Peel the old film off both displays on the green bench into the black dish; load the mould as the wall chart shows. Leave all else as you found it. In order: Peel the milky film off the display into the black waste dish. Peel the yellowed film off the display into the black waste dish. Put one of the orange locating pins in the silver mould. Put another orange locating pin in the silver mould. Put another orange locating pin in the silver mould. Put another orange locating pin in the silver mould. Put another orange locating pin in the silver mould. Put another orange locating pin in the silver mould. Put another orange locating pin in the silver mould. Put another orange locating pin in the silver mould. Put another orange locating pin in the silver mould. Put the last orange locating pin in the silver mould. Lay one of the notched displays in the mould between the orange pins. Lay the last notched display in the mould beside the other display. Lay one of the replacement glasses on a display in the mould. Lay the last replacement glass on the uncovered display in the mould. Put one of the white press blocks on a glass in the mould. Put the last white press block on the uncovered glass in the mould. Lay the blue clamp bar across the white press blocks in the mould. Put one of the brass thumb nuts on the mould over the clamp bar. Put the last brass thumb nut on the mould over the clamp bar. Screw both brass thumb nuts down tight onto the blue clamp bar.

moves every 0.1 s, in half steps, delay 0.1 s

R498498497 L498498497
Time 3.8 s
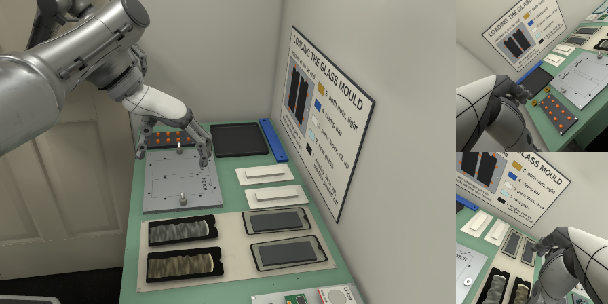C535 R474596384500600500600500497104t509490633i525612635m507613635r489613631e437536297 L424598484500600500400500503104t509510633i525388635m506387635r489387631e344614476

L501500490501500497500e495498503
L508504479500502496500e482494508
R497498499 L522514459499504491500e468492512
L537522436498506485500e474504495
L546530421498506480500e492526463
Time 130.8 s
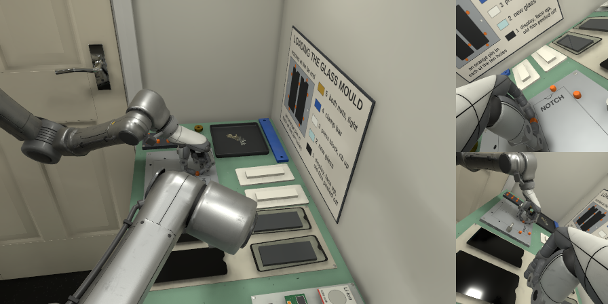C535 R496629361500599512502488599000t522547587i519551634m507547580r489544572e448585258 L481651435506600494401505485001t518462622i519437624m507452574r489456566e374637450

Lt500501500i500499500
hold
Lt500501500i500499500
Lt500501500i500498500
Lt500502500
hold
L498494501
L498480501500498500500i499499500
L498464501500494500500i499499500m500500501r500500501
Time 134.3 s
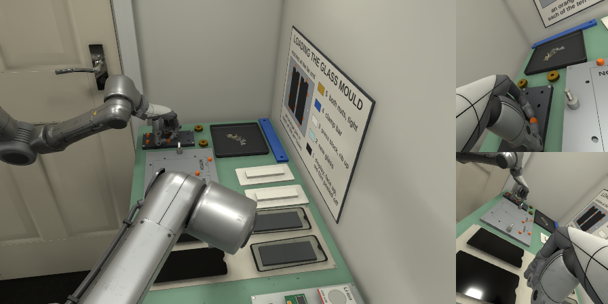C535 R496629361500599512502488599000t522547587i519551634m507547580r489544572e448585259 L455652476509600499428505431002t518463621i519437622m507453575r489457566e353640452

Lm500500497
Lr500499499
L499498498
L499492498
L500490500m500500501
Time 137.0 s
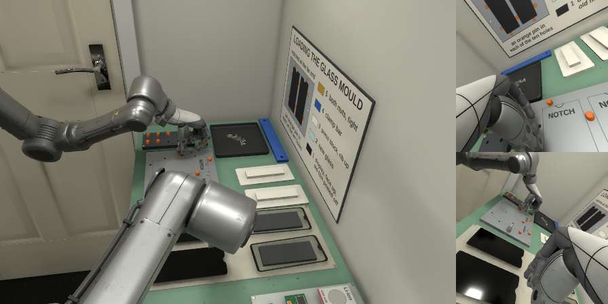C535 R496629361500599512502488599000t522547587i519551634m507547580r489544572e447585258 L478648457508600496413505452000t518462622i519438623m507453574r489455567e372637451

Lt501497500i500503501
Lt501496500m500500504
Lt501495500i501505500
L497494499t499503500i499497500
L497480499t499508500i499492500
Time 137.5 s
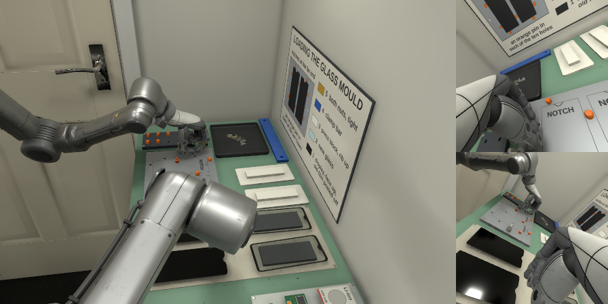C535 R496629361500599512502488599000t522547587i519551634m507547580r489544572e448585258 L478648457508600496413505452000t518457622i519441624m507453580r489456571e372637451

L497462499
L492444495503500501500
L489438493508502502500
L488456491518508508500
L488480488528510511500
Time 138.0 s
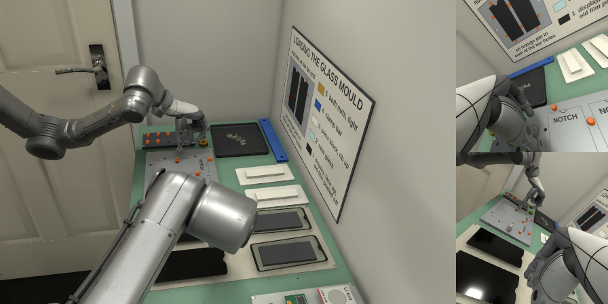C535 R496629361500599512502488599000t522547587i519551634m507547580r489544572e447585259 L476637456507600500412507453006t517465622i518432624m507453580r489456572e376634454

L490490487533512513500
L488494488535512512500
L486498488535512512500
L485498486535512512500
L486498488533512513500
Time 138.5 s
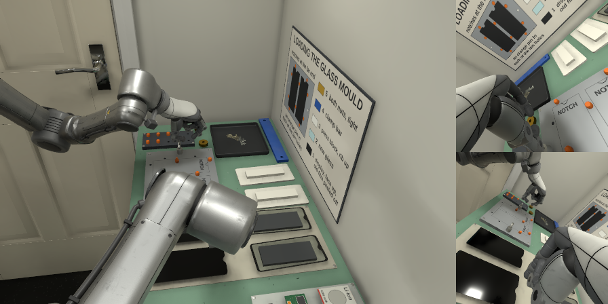C535 R496629361500599512502488599000t522547587i519551634m507547580r489544572e448585258 L473635454498595531407510465006t517466622i518432624m507453580r489456572e379631458

L485502486533512513500
L483504487533512513500e509486515
L483504487533512513500e510486517
L486504488533512513500
L488506488532512511500
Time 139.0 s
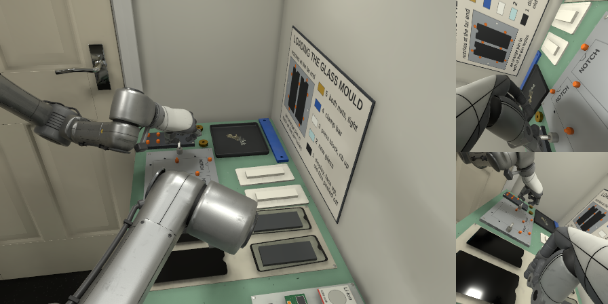C535 R496629361500599512502488599000t522547587i519551634m507547580r489544572e448585258 L469636452493580559403508479006t517466622i518432624m507453580r489456572e380628462

L488508491532512511500
L488510491531510509500
L486518492521506508500
L486530492512504505500
L490542494
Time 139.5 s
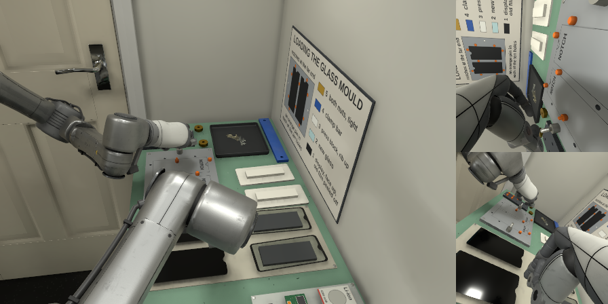C535 R496629361500599512502488599000t522547587i519551634m507547580r489544572e448585258 L466639451493562578401503489006t517466622i518432624m507453580r489456572e380628463

L496548498
L497540499
L498526501
L497520499e499498503
L497516499e501498502
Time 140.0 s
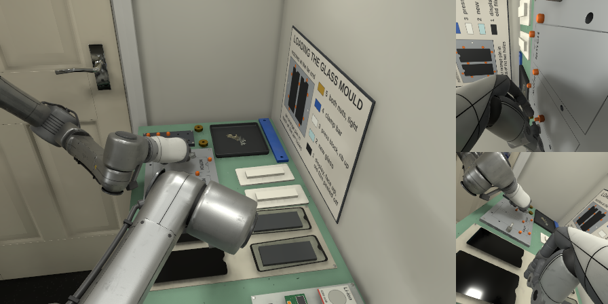C535 R496629361500599512502488599000t522547587i519551634m507547580r489544572e448585258 L465649450494561579401503489006t517466622i518432624m507453580r489456572e377630462

hold
hold
hold
hold
Lt500497500i500504500
Lt501496500i501505500
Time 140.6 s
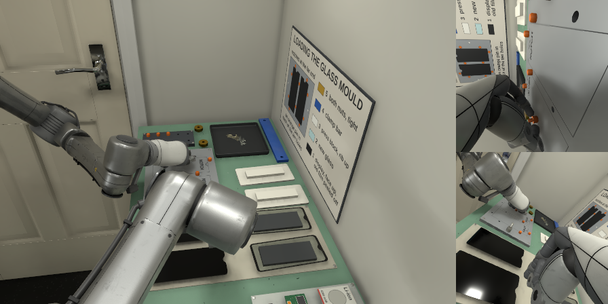C535 R496629361500599512502488599000t522547587i519551634m507547580r489544572e448585258 L465650450494562578401504489005t517465622i518433624m507453580r489456572e376630462

Lt501496500i501505500
Lt501496500i501505500
Lt500499500i500501499
Lt500498499i500502498m500500498r500500498
Lt500497499i500504498m500500497r500500497
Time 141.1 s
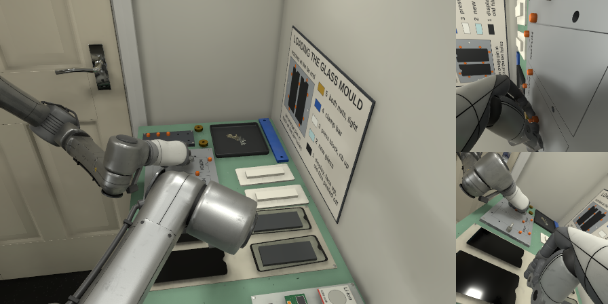C535 R496629361500599512502488599000t522547587i519551634m507547580r489544572e448585259 L465650450494562578401504489001t518462622i519437624m507453579r489456571e376630462

Lm500500497r500500497
Lm500500497r500500497
hold
hold
L500494500
L500488500
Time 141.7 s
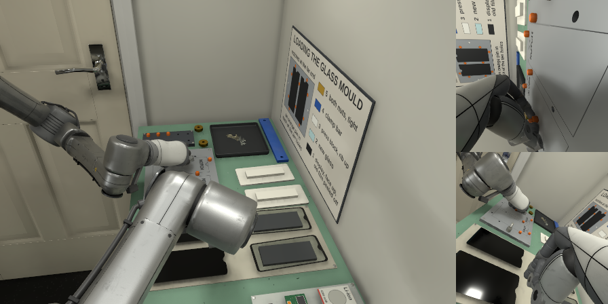C535 R496629361500599512502488599000t522547587i519551634m507547580r489544572e448585259 L465650450494562578401503489000t518462622i519438624m507453575r489456567e377630462

L499482498
L497480499
L497480499
L500480500501500502500
L500486500
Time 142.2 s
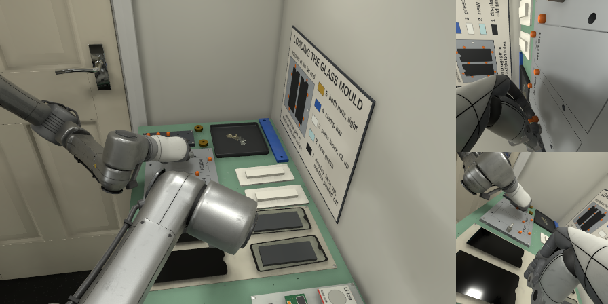C535 R496629361500599512502488599000t522547587i519551634m507547580r489544572e448585258 L465646450494562578401503489000t518462622i519438624m507453575r489456567e378629462

hold
hold
L498492501495500499500
L498486501487500498500
L497478502479500496500
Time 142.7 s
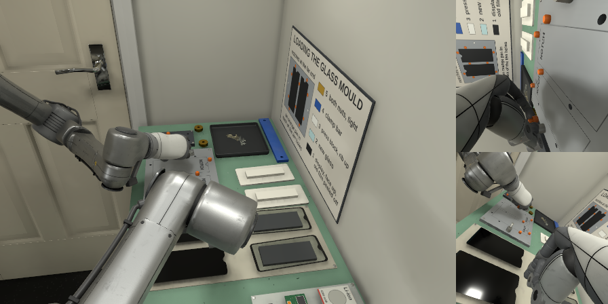C535 R496629361500599512502488599000t522547587i519551634m507547580r489544572e448585258 L466644450493563577401503489000t518462622i519438624m507453575r489456567e378629463

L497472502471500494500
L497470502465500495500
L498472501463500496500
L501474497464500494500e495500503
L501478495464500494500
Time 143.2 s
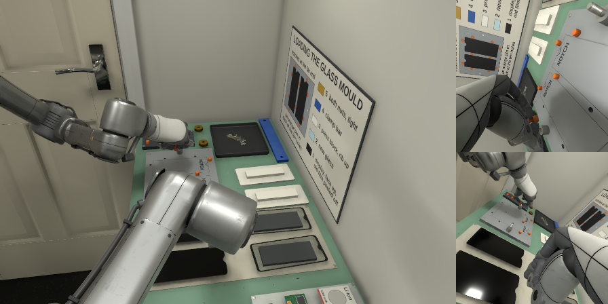C535 R496629361500599512502488599000t522547587i519551634m507547580r489544572e448585258 L466638450496583555401503488000t518462622i519438624m507453575r489456567e375629463

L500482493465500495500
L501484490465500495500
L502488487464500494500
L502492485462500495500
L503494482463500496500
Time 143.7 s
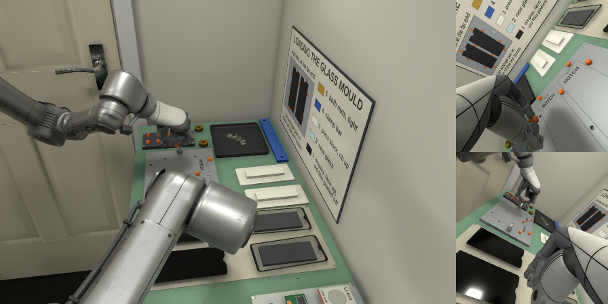C535 R496629361500599512502488599000t522547587i519551634m507547580r489544572e448585258 L467635446500597525401504487000t518460622i519440623m507453575r489456567e373632461

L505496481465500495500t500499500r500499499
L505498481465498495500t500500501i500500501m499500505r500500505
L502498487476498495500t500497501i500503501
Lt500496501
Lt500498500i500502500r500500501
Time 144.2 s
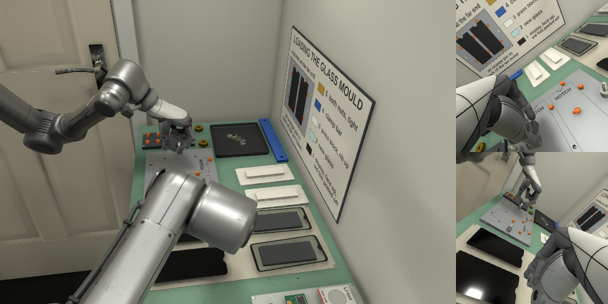C535 R496629361500599512502488599000t522547587i519551634m507547580r489544572e448585259 L468635441503600498401503486000t518458623i519441624m506454579r489456571e371635457

Lt500497499i500503499m500499500r500500499
L500498496504500500500t500499499i500501499
L499500491510502501500t499504499i499496499
L501502483519504500500t499509500i499491500m500500501r500500501
L504502475529504502500t499509500i499491500
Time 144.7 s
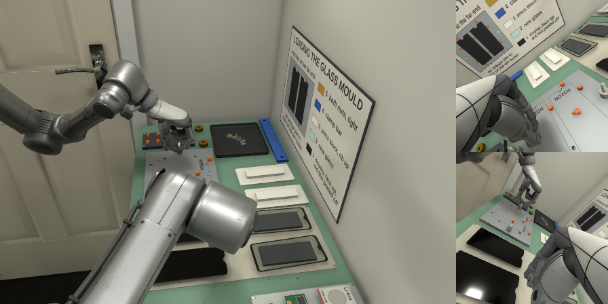C535 R496629361500599512502488599000t522547587i519551634m507547580r489544572e448585259 L468635440503600501401503486000t518457622i519441623m507453579r489456571e372634457

L505504469536506502500
L506506466539508503500
L504506467539506503500
L506506466538506501500
L506506466536506502500
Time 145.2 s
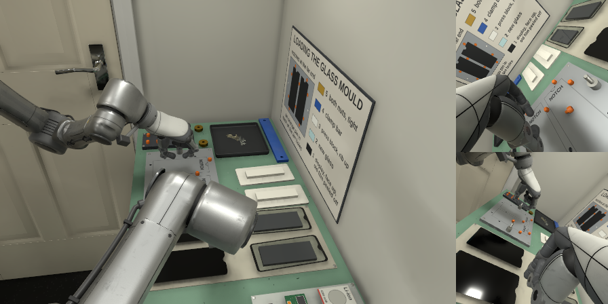C535 R496629361500599512502488599000t522547587i519551634m507547580r489544572e448585259 L470637433503594535400505493007t517466622i518433623m507453580r489456572e380632455

L505508469537506504500
L505508469539508503500
L503510470538508501500
L503512473533506501500
L501514478530504503500
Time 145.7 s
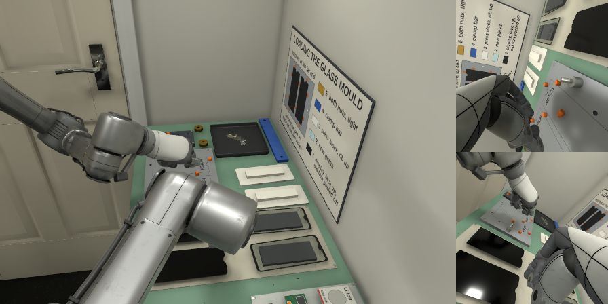C535 R496629361500599512502488599000t522547587i519551634m507547580r489544572e448585259 L472639426505576565400505502007t517466622i518433623m507453580r489456572e387631451

L501526486520504502500e513496495
L501542490e497502499
L500544496
L497532499
L498522501
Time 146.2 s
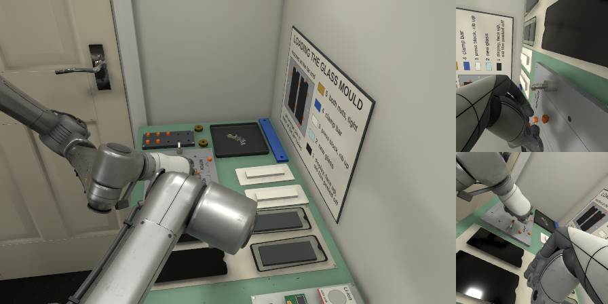C535 R496629361500599512502488599000t522547587i519551634m507547580r489544572e448585258 L472647423505568573400503504007t517466622i518432623m507453580r489456572e387631450

L498518501
L498512501
hold
hold
hold
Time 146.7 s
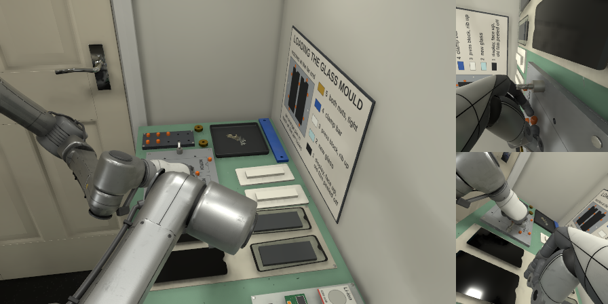C535 R496629361500599513502488599000t522547587i519551634m507547580r489544572e448585258 L472651424505568573400503504007t517466622i518432623m507453580r489456572e386632450

Lt500496500i500504500
hold
Lt501496500i501505500
Lt501495500i501505500
Li501505500
Lt500499500i500501499
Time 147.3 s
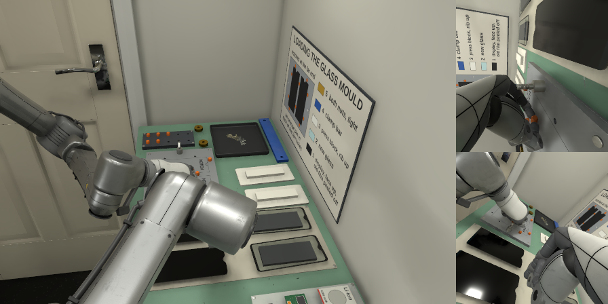C535 R496629361500599513502487599000t522547587i519551634m507547580r489544572e448585259 L472650424506568573400504504000t518461622i519437624m507453580r489456572e386632450

Li500502498m500500499r500500498
Lm500500498
Li500502499r500500498
Li500501500
hold
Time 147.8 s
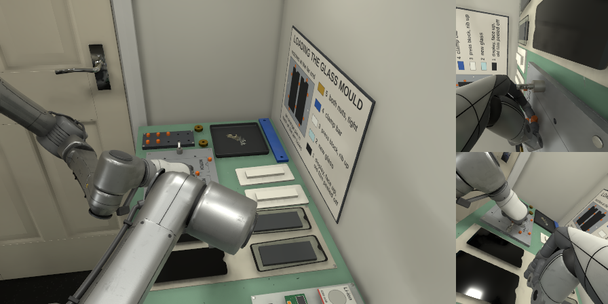C535 R496629361500599513502487599000t522547587i519551634m507547580r489544572e448585259 L472650424505568573400504504000t518461622i519437623m507453578r489456569e386632450

hold
L497496499497500499500
L498492501493498500500
L499486503481498500500
L498486504470498497500t500499499i500502499m500500499r500500499
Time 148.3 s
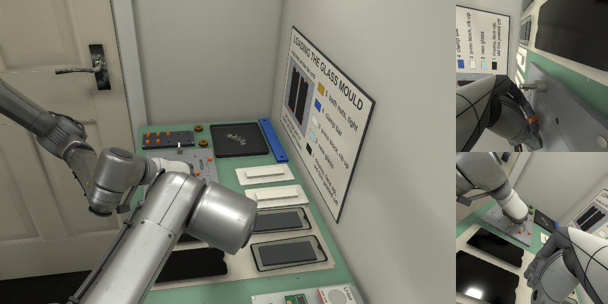C535 R496629361500599513502487599000t522547587i519551634m507547580r489544572e448585258 L472649424505573568400504503000t518462622i519437624m507453578r489456569e385632450

L498488504466496497500
L498492504464496498500
L496494505464498498500t500498500i500501500e480504509
L492496507464498498500
L492496510463496496500
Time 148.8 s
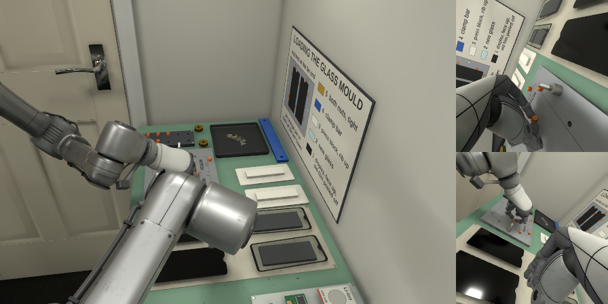C535 R496629361500599513502487599000t522547587i519551634m507547580r489544572e448585258 L472648424505591541400505499000t518462622i519437624m507453577r489456568e379634452

L488498512463496496500
L485500514466498497500
L481500516466498497500
L480498517464496498500
L479498519464496498500
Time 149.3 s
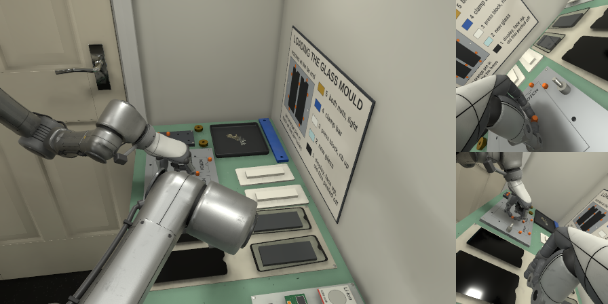C535 R496629361500599513502487599000t522547587i519551634m507547580r489544572e448585258 L468649426506599509400506494000t518461622i519437624m507453577r489456568e368637455

L479500519464496498500
L479500519466496497500
L478500518466498497500
L478500518464498498500
L478500518464496498500
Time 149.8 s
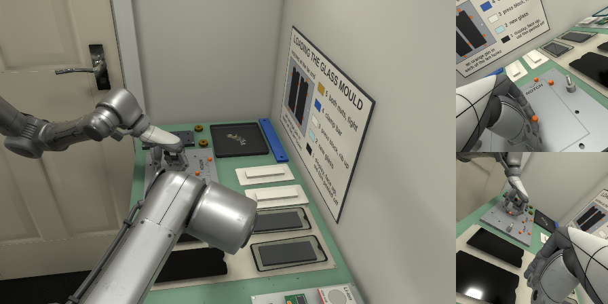C535 R496629361500599513502487599000t522547587i519551634m507547580r489544572e448585259 L463649430507597477401505489000t518461622i519437624m507453577r489456568e356638457

L481500516464496498500
L485500514464496498500
L487502513464496498500
L489504509464498498500
L492502507468498498500
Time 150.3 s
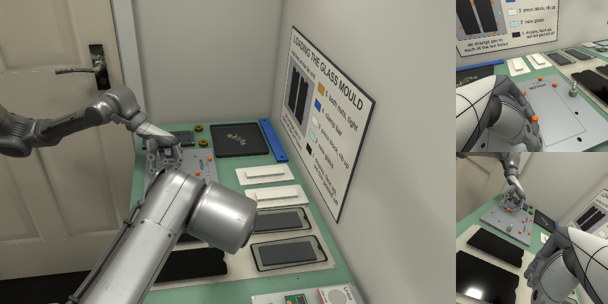C535 R496629361500599512502488599000t522547587i519551634m507547580r489544572e448585259 L460649432510584447401502485000t518461622i519437624m507453577r489456568e346638458

L495502503480498498500
hold
hold
L499496498500500500500
hold
hold
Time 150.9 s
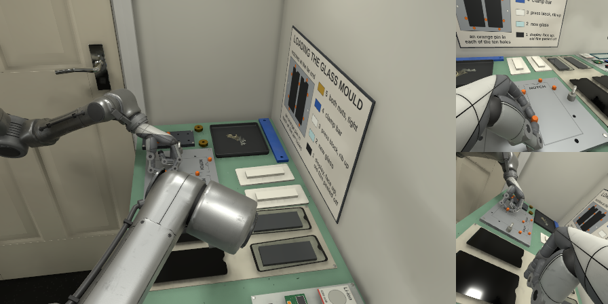C535 R496629361500599512502488599000t522547587i519551634m507547580r489544572e448585259 L459649432511579439401501484000t518461622i519437624m507453577r489456568e345638457

L497502499
L497506499
L499506498
L499506498
L497504499
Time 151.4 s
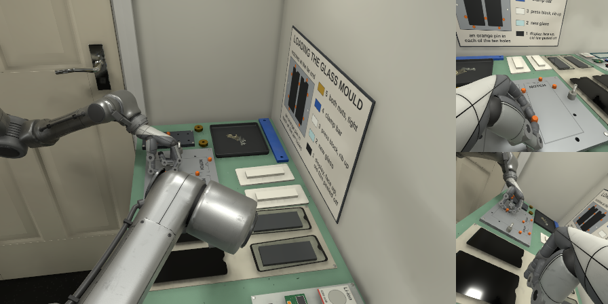C535 R496629361500599512502488599000t522547587i519551634m507547580r489544572e448585259 L459651432511579439401501484000t518461622i519437624m507453577r489456568e344638457

L497502502
L498500501
hold
hold
Lt500499500
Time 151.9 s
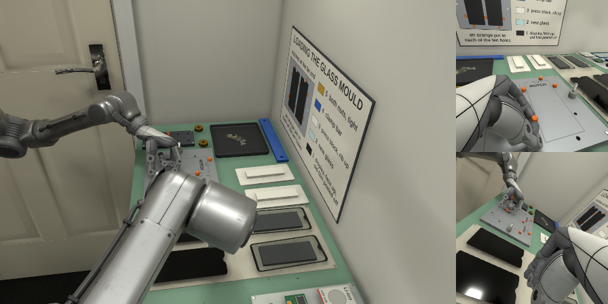C535 R496629361500599512502488599000t522547587i519551634m507547580r489544572e448585259 L459651432511579439401501484000t518461622i519437624m507453577r489456568e344638457

Lt500500501i500500501
Lt500501500i500499500
hold
Lt500502500i500498500
L497500499t500502500
Lt499504500i499497500
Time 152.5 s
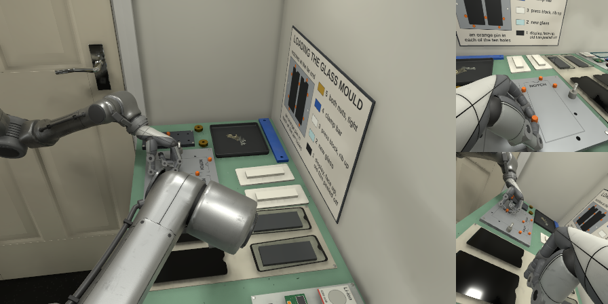C535 R496629361500599512502488599000t522547587i519551634m507547580r489544572e448585259 L459651432511579439401501484001t518462622i519436624m507453577r489456568e344638457

Li499497500
Lt499504501i499497500
Li499497500
hold
hold
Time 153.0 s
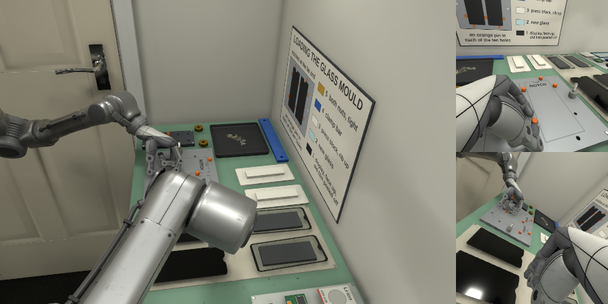C535 R496629361500599512502488599000t522547587i519551634m507547580r489544572e448585259 L459651432511579439401501484006t517464622i518432624m507453577r489456568e344638457

L497490499
L497474499503496501500t500499500i500502499m500500503r500500502
L498452501508490502500t501495499i501504499m500499500r500500499
L497434506516482507500i501504499m500500497r500499497
L495438526522478510500t500501500i500499501m500500502r500500502
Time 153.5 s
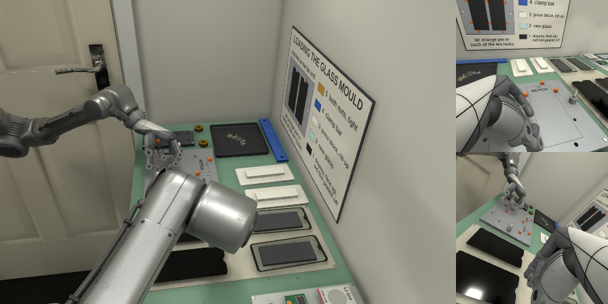C535 R496629361500599512502488599000t522547587i519551634m507547580r489544572e448585259 L459643433513583445403500477002t518462622i519435623m507453577r489456568e347638458

L492460558525474511500i499499501m500500502
L491482582525474511500
L488492593525474511500m500500501
L489496595525472511500
L489498595526472513500
